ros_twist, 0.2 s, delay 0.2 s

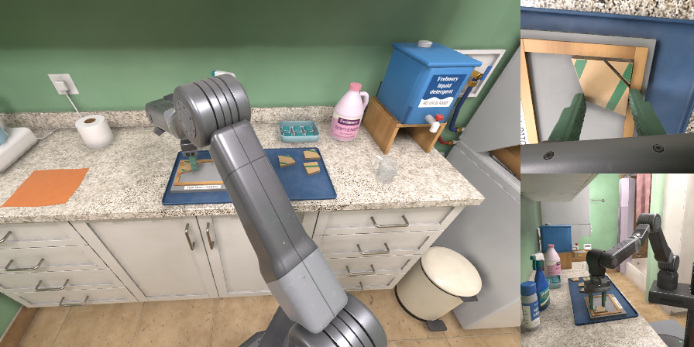R 332 614 917, 0 0 -100, 71 71 0, 47. Camera -99 49 1466, 62 41 -67, 55 -84 0

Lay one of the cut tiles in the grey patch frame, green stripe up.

twist: {linear: {x: 0.000, y: 0.000, z: 0.000}, angular: {x: 0.00, y: 0.00, z: 0.00}}
gripper: {position: 0.062}
